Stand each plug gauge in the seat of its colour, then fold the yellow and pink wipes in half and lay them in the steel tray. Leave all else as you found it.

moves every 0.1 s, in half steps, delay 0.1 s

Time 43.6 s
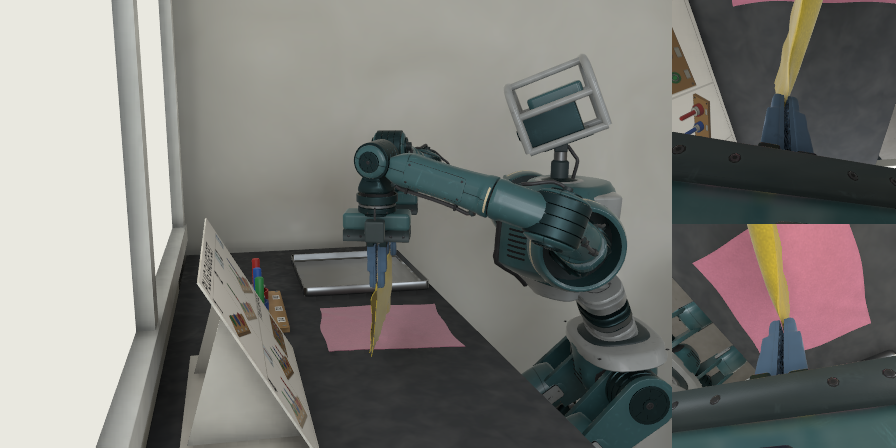C512 R526590595499600496401500516003e550554666 L517589539500600503599500484003e584555509

hold
hold
hold
R491500521500498503500 L493500520500498503500
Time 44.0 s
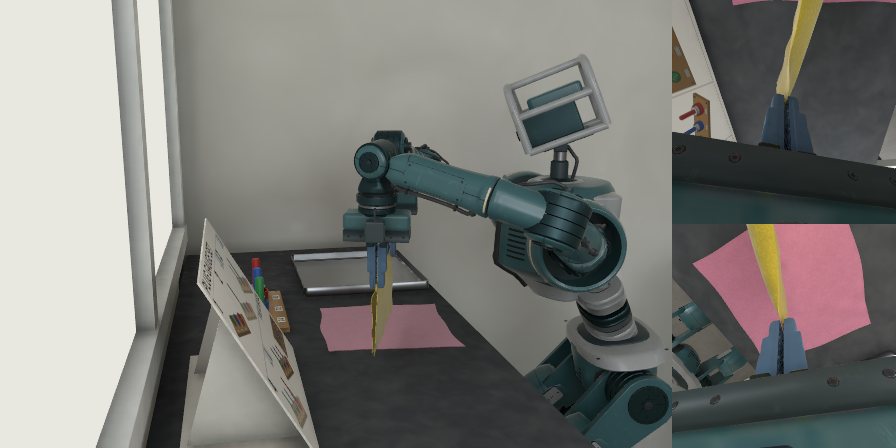C512 R526590595499600496401500515003e550554666 L517589539500600504599500484003e584555509

R479502547502498507500 L486502545502498507500
R469502575502496510500 L476502573502496510500
R461502590504494511500 L471502591503494513500
R455502601504494514500 L469502599504494514500e468474533
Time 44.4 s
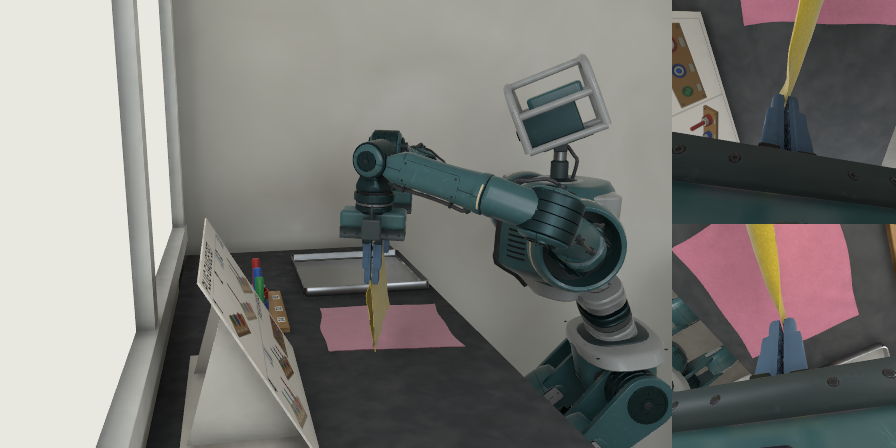C512 R522590604495600497401495513003e548554675 L514589548496600505599505486003e581554511

R454502605504494514500 L468504604504494514500
R455502608504494514500 L467502605506494515500
R454504605504494514500 L467504605506494515500
R454504605506494515500 L467502605506494515500
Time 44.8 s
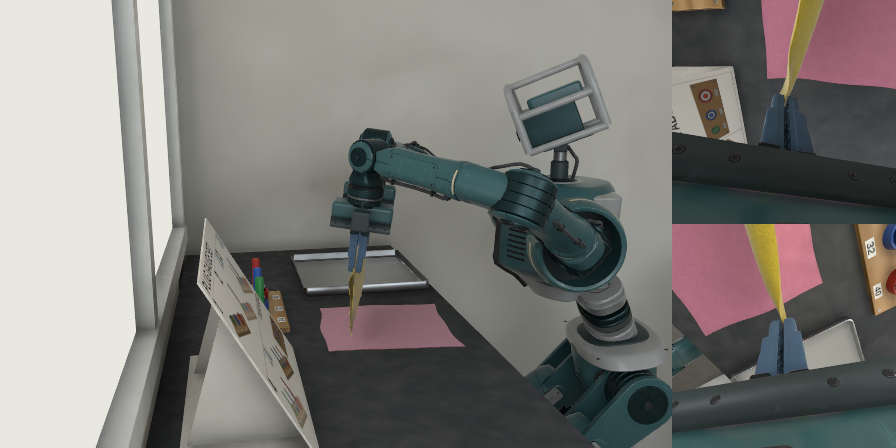C512 R511591630483599500402483508003e547555701 L506590574484598507598517491003e570548522

R453502607506494515500 L467502605503494515500e460474558
R453502607504494514500 L467502605503494515500e462474565
R453502607503494515500 L467502605506494515500e462480567
R453504607506494515500 L467504605506494515500
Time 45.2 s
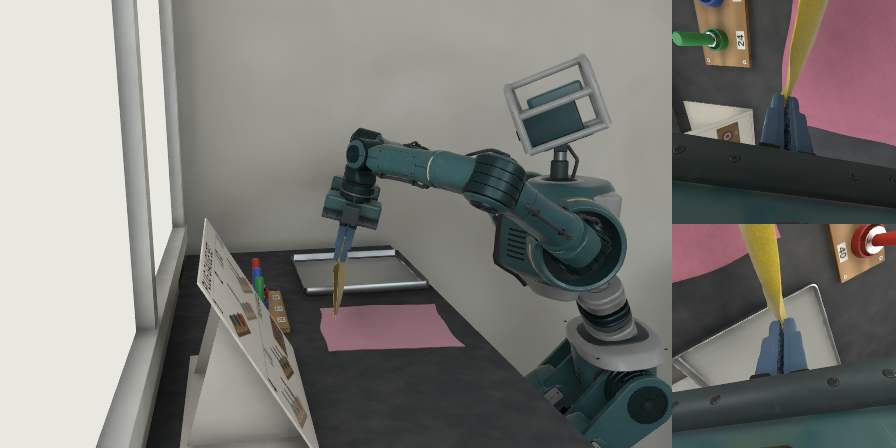C512 R502591650474596501404474503003e550557715 L500591594474596508596526496003e563543532

R453502607506494515500 L467502605506492515500
R453502607504494514500 L467502605504492517500
R451502605503496515500 L467502605504494517500
R451502605504496517500 L467502605506494515500e477494590
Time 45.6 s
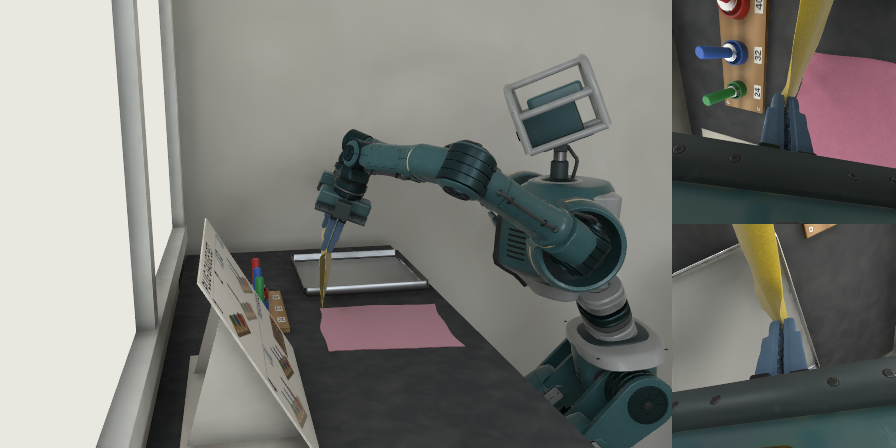C512 R492592674463593503407463497003e556561730 L493592618463592510593537502003e555541549

R453502604506494515500 L467502605506494515500e480496596
R451502605506494515500 L467502605503494515500
R453504604504494514500 L468504604503494515500
R455506601504494514500 L472506602504494517500
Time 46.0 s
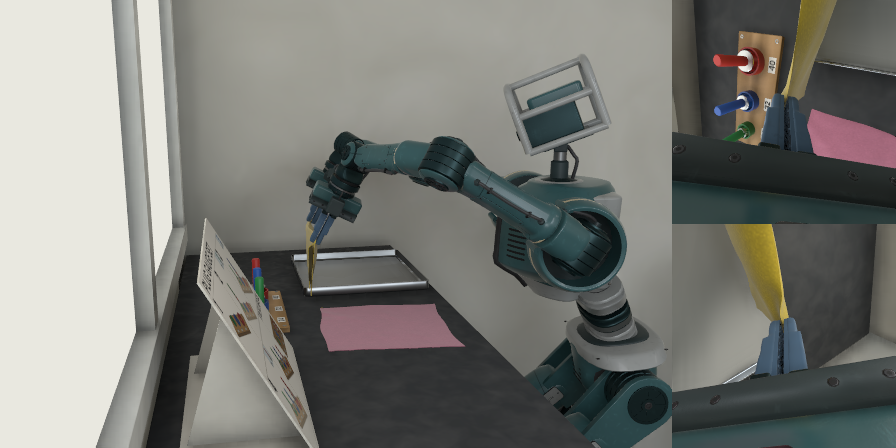C512 R481592697453588504412453492003e563565740 L486593641453588511588546508003e550541570

R464510590504496514500 L479512591504494514500
R491528560502498510500e530516530 L499526561502496510500
R517544530 L520542529
R534546513 L534548510
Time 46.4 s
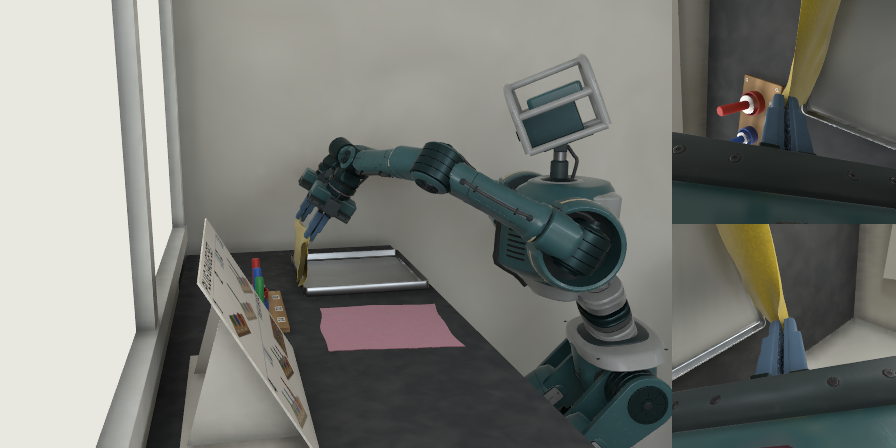C512 R474596716445584504417446488003e569569747 L483596661445583511584553512003e549545588

R540548508 L539548506
R545550506500500500500 L545546506
R547546506 L547546506e505490504
R547544506 L547546506
